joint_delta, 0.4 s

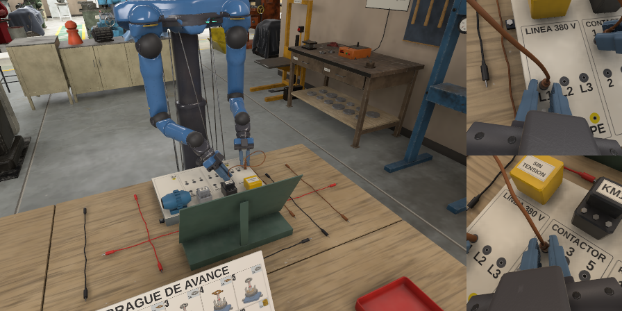R joints -17 -7 105 21 -60 -32, 488 -18 68, 49 48 -73, 70 -71 0, 16. L joints -18 -22 119 2 -58 -3, 418 102 66, 59 -21 -78, -35 -94 0, 21. Torso joints 786. Base. Camera 1523 -421 846, -79 33 -51, 40 92 -2

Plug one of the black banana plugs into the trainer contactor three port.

R505491528499481503504 L499492527497476502505 B500500500
